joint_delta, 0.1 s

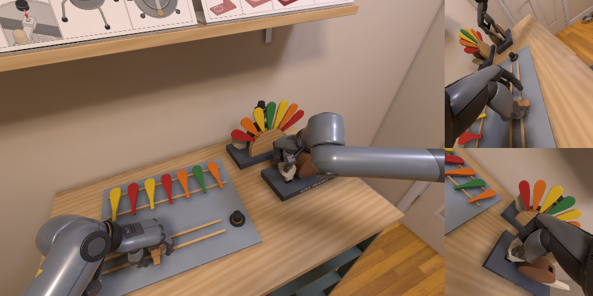R joints 43 68 -55 120 39 -68 60, 585 -202 115, 0 -8 -100, 100 9 0, 7, tips 17 34 124, 24 56 126, 6 57 124, -14 43 56. L joints 9 56 -15 120 80 -73 -38, 479 213 60, 2 0 -100, -29 96 -1, 24, tips 17 -19 124, 26 -74 125, 6 -44 75, -13 -40 67. Torso joints 711. Camera 195 109 592, 73 -22 -64, -33 -94 -5

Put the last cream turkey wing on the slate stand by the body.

R499500500501499500501493t503518494i499489496m500494497r500500500 L499500500497501501497496t500495500i499505500m500500499r500500500
